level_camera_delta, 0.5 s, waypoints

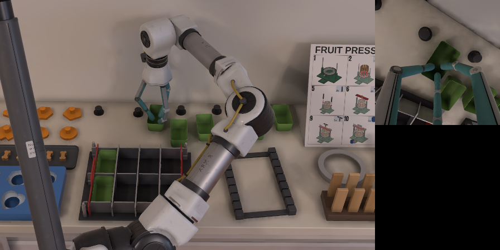R -59 1105 1260, 0 100 0, 100 0 -1, 16, tips 0 -14 199, 13 7 199, -12 7 200. Base. Camera 1980, 2 67 74, 100 -3 0

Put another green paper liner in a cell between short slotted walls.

R502501515500507500503t500498500i502501500m498501500 B500500500
